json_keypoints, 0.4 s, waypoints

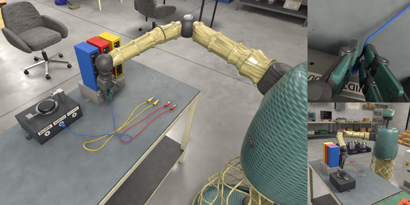R 840 -339 55, 9 -6 -99, 53 85 -1, 13. Camera 551 473 804, 3 -73 -68, -100 -7 4
{"arm": {"points": [828.9, -331.3, 174.3, 831.0, -353.2, 55.1, 848.6, -325.0, 54.9]}}

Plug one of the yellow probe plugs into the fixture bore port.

{"arm": {"points": [828.8, -331.2, 174.3, 824.7, -363.5, 55.2, 855.1, -314.5, 54.8]}}
